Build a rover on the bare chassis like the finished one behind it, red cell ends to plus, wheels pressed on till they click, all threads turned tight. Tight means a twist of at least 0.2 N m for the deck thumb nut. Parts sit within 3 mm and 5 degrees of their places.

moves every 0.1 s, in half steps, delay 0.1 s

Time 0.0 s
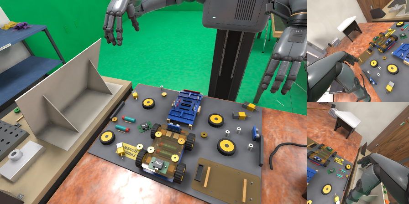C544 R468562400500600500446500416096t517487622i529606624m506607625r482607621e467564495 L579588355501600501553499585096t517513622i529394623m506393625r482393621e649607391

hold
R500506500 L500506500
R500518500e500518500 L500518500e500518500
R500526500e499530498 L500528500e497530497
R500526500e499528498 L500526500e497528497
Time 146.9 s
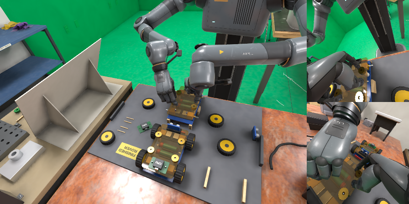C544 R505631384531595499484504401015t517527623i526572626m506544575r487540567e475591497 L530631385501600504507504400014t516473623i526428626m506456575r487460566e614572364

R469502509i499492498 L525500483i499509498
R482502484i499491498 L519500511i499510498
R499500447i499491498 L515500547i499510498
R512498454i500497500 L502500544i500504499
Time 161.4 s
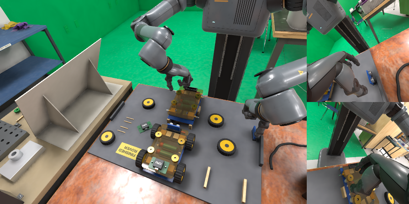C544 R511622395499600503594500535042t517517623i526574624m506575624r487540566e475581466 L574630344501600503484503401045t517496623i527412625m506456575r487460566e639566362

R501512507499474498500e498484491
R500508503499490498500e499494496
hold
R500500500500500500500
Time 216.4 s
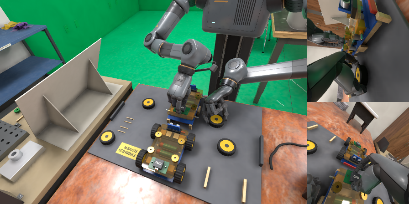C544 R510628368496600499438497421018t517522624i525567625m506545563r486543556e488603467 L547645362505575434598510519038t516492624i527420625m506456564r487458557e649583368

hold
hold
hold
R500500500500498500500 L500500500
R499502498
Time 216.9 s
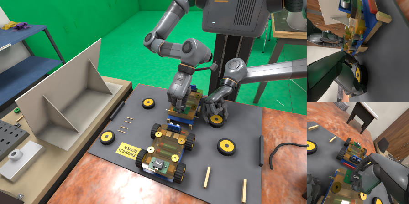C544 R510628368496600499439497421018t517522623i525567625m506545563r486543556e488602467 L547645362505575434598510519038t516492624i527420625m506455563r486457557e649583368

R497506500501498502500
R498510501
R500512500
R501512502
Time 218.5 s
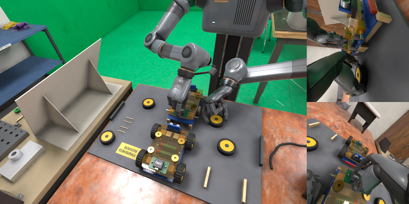C544 R510632368495600500440497420020t517521623i526570625m506545563r486543556e488603468 L547644362505575434598510519038t516492624i527420625m506455563r486457557e649583368

R501484502t500493500i500506500m500500502r500499502e493492498 L493466495520488502500
R496466501t500486500i501513500m500500506r500499505e491486495 L487468490539474507500
R478450495500498503500t500484500i501516500m500498507r500499505e485478491 L483476485556462512500
R453446489503496507500t500483500i502517500m500499507r500499505 L482486484566454519500
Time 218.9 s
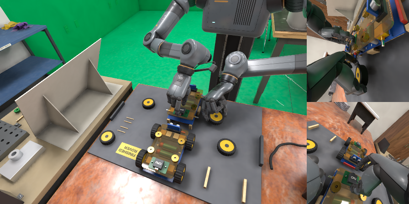C544 R509627368495600500440497420033t517512623i526579625m506544567r487542560e487602467 L546638361510587451594509534038t516492624i527420625m506455563r486457557e649580367

R414464479508492517500t500486500i501514500m500500506r500499505 L483492483568452527500
R383492473514486524500t500492500i501509500r500499504 L486496483568450533500
R368508470518482532500m500501503r500499503 L489500486565450540500e534514516
R367512471517480537500 L490502488559450545500e542522523
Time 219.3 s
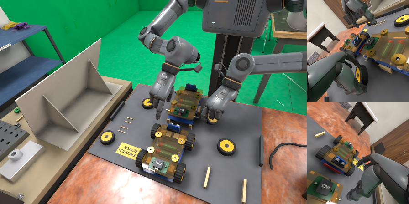C544 R488622363481598506447495415057t517496623i528595625m506544574r487541565e482594466 L542637360497600503573500568038t516492624i527420625m506455563r486457557e651581368

R369516472514480540500m500500501 L493506488553452550500
R371520473513480541500r500500501 L492510491547452555500
R371524473511480540500 L493512495538456554500
R371528473509480537500 L492514499532462549500
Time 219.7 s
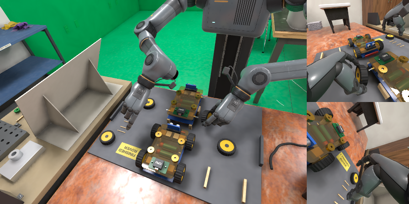C544 R459625357452587512462492408058t517496623i528596625m506544575r487540566e479586464 L538638358454584530545493589038t516492624i527420625m506455563r486457557e661589375

R383532476505484529500 L491514502520474535500
R401534479502488522500e507494479 L493512503509484521500
R435534486500494513500 L494506502503492510500
R465526492
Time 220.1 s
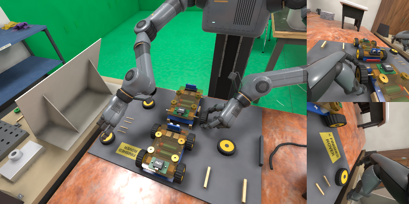C544 R434631353436576511473490404058t517496623i528596625m506544575r487540567e479584460 L536640358432567530531490594038t516492624i527420625m506455563r486457557e665602387

R489518496
Lt504481498
hold
R501500502
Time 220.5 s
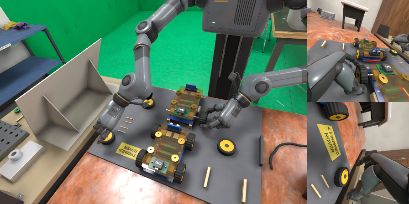C544 R431634352435575510473490404058t517496623i528596625m506544575r487540567e481584458 L535640358431566530531490595038t517492624i527420625m506455563r486457557e664604388

L500500500
hold
L501500502
hold
hold
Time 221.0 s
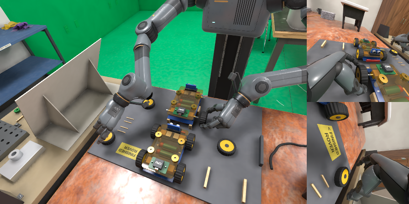C544 R432634352435575510473489404058t517496623i528596625m506544575r487540567e481585458 L535640359431566530531490595038t517492624i527420625m506455563r486457557e664604388

R502500499
hold
hold
R501510502t500507501i499496500
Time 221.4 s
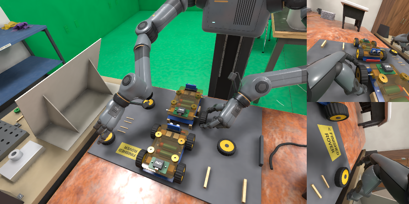C544 R432634352435575510474489404058t517496623i528596625m506544575r487540567e481585458 L536640359431566530531490595038t517492624i527420625m506455563r486457557e665604388

R501524502
R500540500t500506500
R500546500t500503500i499496500
R502540499t500503500
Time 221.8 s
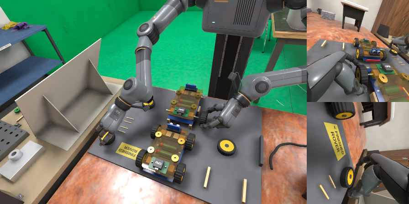C544 R432640352435575510473490404049t517503624i528592625m506544575r487540567e482587457 L536640359431566530531490595038t517492624i527420625m506455563r486457557e665604388

R500526500t500504500i500496500
R501512502i500496500
Ri500496500
R500500500t500503500i500496500
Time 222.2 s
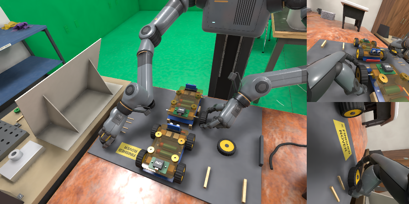C544 R432645352435575510473489404043t517506624i527587625m506544575r487540567e485589456 L536640359431566530531490595038t517492624i527420625m506455563r486457557e665604388

Ri500496500
Ri500496500
Rt500498500i500500499
R501498502t500505500i499494500m500500499r500500499
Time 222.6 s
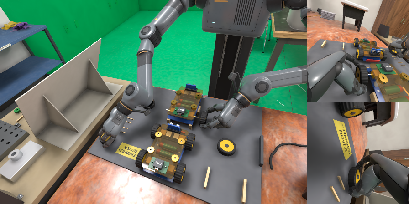C544 R432645352435575510473489404040t517508624i527584625m506544575r487540567e485589456 L536640359431566530531490595038t517492624i527420625m506455563r486457557e665604388

R504488502500500497500t501513499i499487499m500500497r500500497
R511476507499500493500t501519499i499483499 Lt502481499
R533470522496504475500i499484498m500500497r500500497
R557474539492508458500t502519498i499481497m500500497r500500497e464488554
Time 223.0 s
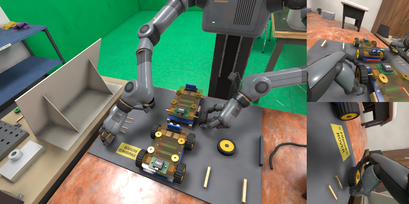C544 R434642353438578509473490404038t516509624i527582625m506544572r487540564e483588458 L536640359431566530531490595038t517492624i527420625m506455563r486457557e665604388

R569476547488510440500m500500497r500500497e464490564
R573480549485512430500m500500497r500500497e471496569
R573486549481514423500t504519498m500500497r500500497e476502573
R572490548479514419500e485506577
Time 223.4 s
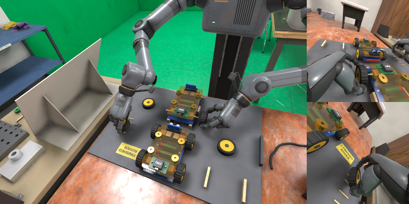C544 R450638363479598503462495408037t515509623i527581625m506544569r487540561e476587471 L536640359431566530531490594038t516492624i527420625m506455563r486457557e665604388

R572494548476514419500m500500497r500501497e493514580
R573496549475514420500
R576500550471514423500m500500497
R580504549472514427500m500501498r500501499
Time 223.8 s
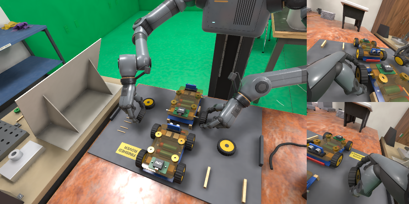C544 R468637372536592485452504412037t516509624i527582625m506544565r487541557e474590488 L536640359431566530531490594038t516492624i527420625m506455563r486457557e664604388

R579510544477510439500
R574514535481508454500
R556516522489506473500
R535516508
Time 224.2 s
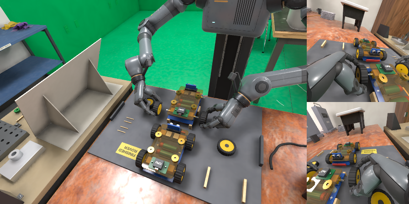C544 R486638380566568468448510415038t516509623i527582625m506545564r487542557e479597505 L536640359431566530531490594038t516492624i527420625m506455563r486457557e665604388

R516508500
R506504501
hold
hold
R506500498 L494498505
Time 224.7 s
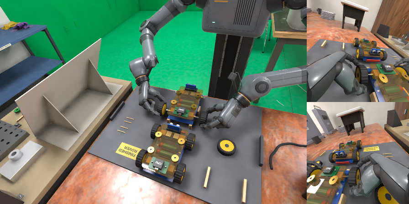C544 R489640381567566467448510415038t516509623i527582625m506545564r487542557e481599507 L536640359431566530531490595038t516492624i527420625m506455563r486457557e665604388

R512500493 L488498507
R513500494 L489498506
R509500495 L493500503
R507500497 L493500503
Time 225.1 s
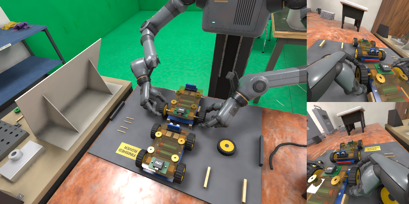C544 R491640380567566467448510415038t516509623i527582625m506545564r487542557e481600506 L534640360431566530531490595038t516492624i527420625m506455563r486457557e663605388

R507500497 L493498503
hold
L498500501
hold
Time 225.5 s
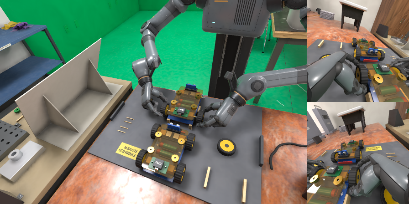C544 R492640379567566467448510415038t516509623i527582625m506545564r487542557e482601506 L532640360431566530531490595038t516492624i527420625m506455563r486457557e662605388

L500500500
Rt503515499i499486498r500501500 Lt503486499i499514498
R504500499t501505500i500495500r500501500 L494500502502498499500t501495500i500505500
R509500495t500499500i500501500r500499500 L491500505t500501500i500499500
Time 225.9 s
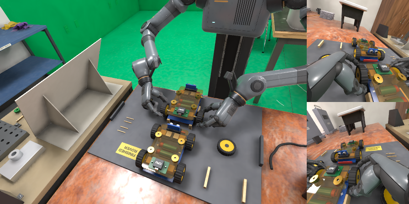C544 R492640379567566467448510415038t516509624i527582625m506545564r486543557e482601506 L532640360431566530531490595038t516492624i527420625m506455563r486457557e662606388

R509500495499498498500t500499500i500501500r500499500 L493500503500500500500t500501500
Rt500498500i500501500 Lt500502500i500498500e499496496
R500500500500500500500t500498500i500502500 Lt500502500i500498500
R497500503t500494500i500506500m500500502r500500502 L504500499t500505500i501493500m500500502r500501502
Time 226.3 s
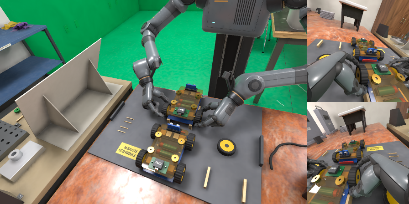C544 R493640378568566467449510415042t516507623i527584625m506545564r487542557e482601505 L531640361431566530531490595042t516495624i527417625m506455563r486457557e660606388

R485500507t501494500i501507500m500499505r500499505 L515500493t500506500i501492500m500501505r500501505
R473498514t501496500m500498507r500499505 L528500490t501503500m500502507r500502506
R476500522500494500500m500499507r500499506 L532500498500506500500m500501508r500502506
R488500530500488500500m500500506r500499505 L530498509500512500500t500499500m500500506r500501505
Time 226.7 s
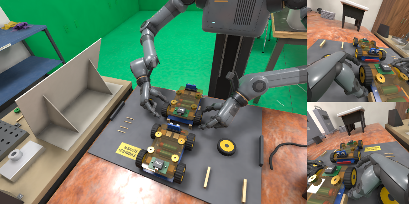C544 R489640381568566467449510415050t517501624i528591625m506543569r487541561e481600506 L535640360431566530531489595050t517500624i528410625m506457569r487459562e663604388

R499502540500480500500 L531498526500520500500t500499500m500499504r500500504
R506502546500476500500r500500502 L530500537500524500500
R510500538500478500500m500500501r500500501e491480515 L522498534500520500500m500500501
R513498523500486500500r500500501 L509498524500514500500m500500501
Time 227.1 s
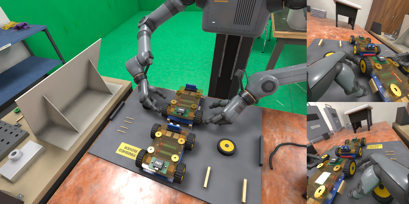C544 R490640390572566477462510408050t517501624i528591625m506544574r487540566e479595510 L541640366436566539544490589049t517499624i528409625m506456574r487460566e671597387

R518498503 L494500515500508500500
R522500492500498500500 L482500512
R526500487 L474500513
R536500487 L468498521
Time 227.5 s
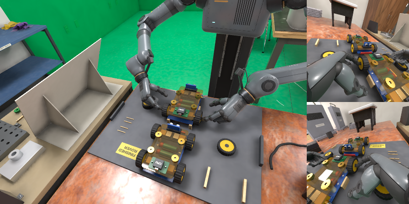C544 R492640391572567480465509407049t517501624i527590625m506544574r487540567e478594511 L541640368438567541547490588049t517499624i527410625m506456575r487459566e671595386

R534502488 L469498522i500498500
R532502492i500503500 L473498521
R520504497i500504500 L487498516i500496500
R507504502i500505500 L500498510e503474482
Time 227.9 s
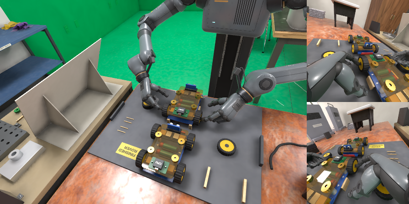C544 R492640390571567478462509408049t517501624i527589625m506544574r487540567e479594512 L540640368437568539544490589048t517499624i527411625m506456575r487459566e670598387

R497502505 L508498501i500496501e509468482
R488500507 L515498496
R487498506 L513500494i500500501
R494500502i500499500 L506500498i500502500
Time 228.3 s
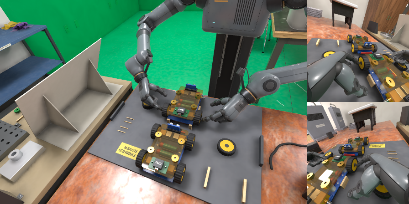C544 R491640392572566480465509407051t517501624i528593625m506544574r487540567e479593512 L543640368438566542548490587051t517499624i528406625m506456575r487459566e672594386

Ri500498500
Li500502499
R498498501t500497500i500502500 L502498499t500505500i500496499
R494492502502498506500t500495500i500505500 L508490494497502497500i501495500
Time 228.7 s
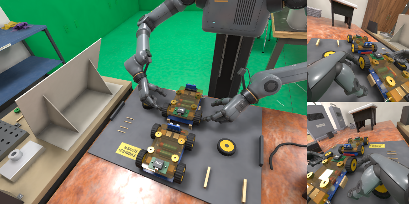C544 R490640392573566480466510406050t517501624i528591625m506544574r487540567e478593512 L543640368438566542548490587050t517499624i528409625m506456575r487459566e673593385

R488486504504496515500t500495500 L513482484492504491500
R484480505508492535500 L512476467480508472500t500502500
R484478505511488555500 L507470451466512455500
R485476504512484572500 L501470443454516442500
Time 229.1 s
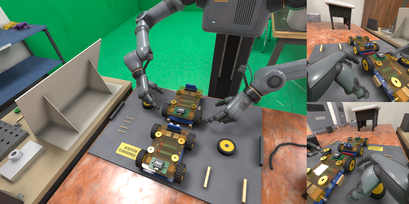C544 R487637393560579487469507405058t517496624i528596625m506544574r487540567e476589512 L546636362450578537551492586057t517504624i528404625m506456575r487459566e672585380

R487478506511482581500 L499476444443518435500
R487480506509482585500 L497478448437520435500
R487484506508484586500 L496482450435520435500
R487488506503484587500 L494488448433518439500e408486469
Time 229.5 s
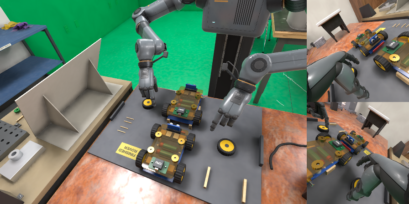C544 R482634395505600499480500402058t517496624i528596625m506544574r487540567e473583509 L547632349496600502561500579058t517504624i528404625m506456575r487459566e658575368

R485492507501482584500 L496494447432518441500e414488476
R483496508499484578500 L497502446437516450500e430496487
R482502509497486567500 L499510447447514460500e447502494
R488510507498490545500 L500518462467510475500
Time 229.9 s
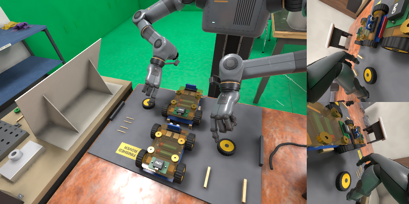C544 R477632396448585496495492400058t517496624i528596625m506544574r487540567e473586507 L548630336533583456572508569058t517504624i528404625m506456575r487459566e640573363

R493516503497494525500 L501522479484504490500
L501516492
R498504501
L500500500500502500500
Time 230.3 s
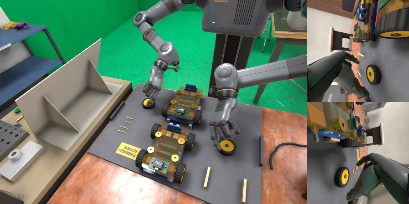C544 R475634397435576492500490400058t517496624i528596625m506544574r487540567e475588508 L549633331538575446575510566058t517504624i528404625m506456575r487459566e636574363

hold
hold
R500510500t500503500i499496500 L498510501t500497500i500502500
R500524500501500502500t500505500i499494500 L498524501t500495500i499504500
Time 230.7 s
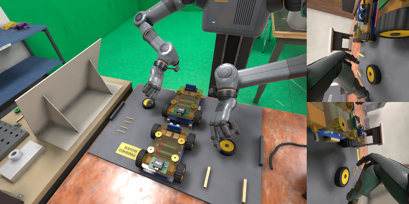C544 R475634397435576492500490400058t517496624i528596625m506544574r487540567e475588508 L548633331538575445575510565058t517504624i528404625m506456575r487459566e636574363

R500540500t500505500i499494500 L500540500t500495500
R502546499t500505500i499494500 L502548499t500495500i500504500
R501540502t500505500i499494500 L502540499t500495500i500504500
R501526502t500505500i499494500 L498526501500500503500t500495500i500504500
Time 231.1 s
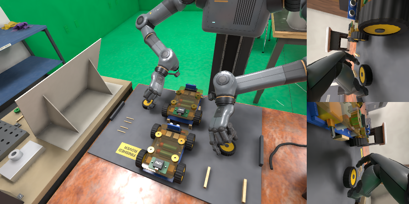C544 R475643397435575493500491400048t517502624i527589625m506544574r487540567e476592507 L549642331538575445575509565049t517498624i528409625m506456575r487459566e635578364

R500512500t500505500i499494500 Lt500495500i500504500
R500504500t500504500i500494500 L501504502t500496500i500504500
Rt500504500i500499500 Lt500496500i500504500
Ri500496500 Li500504500
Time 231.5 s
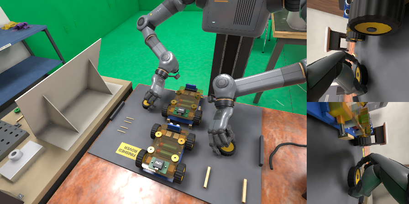C544 R475645397435575493500491400041t517506624i527583625m506544574r487540567e477593508 L548645331537575445575511565042t517493624i527414625m506456575r487459566e634580365

Rt501511500i499489499m500500498r500500498 Lt500497500i500504500
Rt501517499i499482498m500500497r500500497 Lt500502500i500499500
R500498500t501518499i498482498 Lt500495500i499506500m500500499r500500499
R503486500501502494500t502520499i499481498m500500497r500500497 Lt501487500i499513499m500500497r500500497
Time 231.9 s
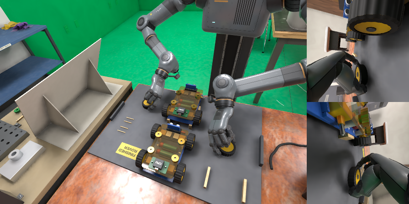C544 R475645397435575493500491400039t516507623i527581625m506544572r487540564e477593508 L548645331537575445575511565040t517492624i527415625m506456575r487459566e635580365

R505474503503506488500m500500497r500500497 L500496500t501481499i499518498e497492497
R516470510505516468500m500500497 L501486504503498500500m500500497r500500497
R527470517509526444500m500500497r500500497 L502478512508496504500t502481498i499518497m500500497r500500497
R533476522508534424500e488474504 L505472535520492515500m500500497
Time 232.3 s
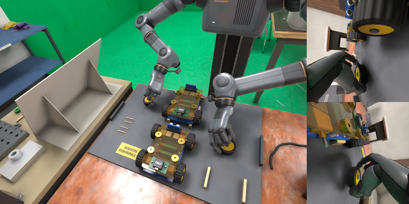C544 R478641399449586500490494401038t515507624i527580625m506544569r487540561e476591508 L548643332537576447575510566037t515490624i527418625m506456571r487459563e634579364

R533482522505536417500t504520498m500500497r500500497 L508474561534486526500m500500497r500500497
R532488523502538413500 L510478574546480538500m500500497r500500497
R532492523498540412500m500500497r500501498 L510480577553476547500e566502511
R534496524493540411500 L512484575557474555500m500500497r500499497e579502519
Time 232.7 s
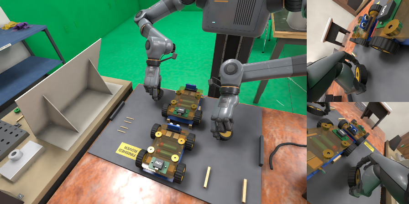C544 R487637404510599509465512407038t516508624i527581625m506544566r487540558e475587511 L549638346522594474564506576036t515490624i527418625m506456568r487459559e642578365

R537502524487538413500 L514488571556474557500e587508528
R540510524484536423500i498481497m500501499r500501499 L514494571550474560500e590514538
R539516520486530434500 L513496574547474562500t504482498m500499498r500499499e591520550
R534518511490520459500 L511500578544474565500e590532564
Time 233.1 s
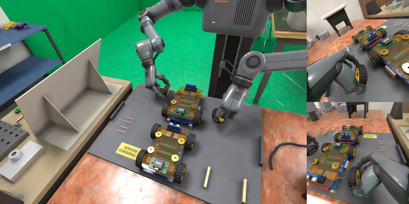C544 R497638408565575489452529417039t516508624i527581625m506544564r487542557e480588523 L550637363479597512547499588036t515490624i527418625m506456565r487458557e660580371

R525518503494510479500 L510506582541474564500e581550579
R514510499 L505512583532478556500e562566586
R504504499500500497500 L497516577524484545500
L491516556511490527500
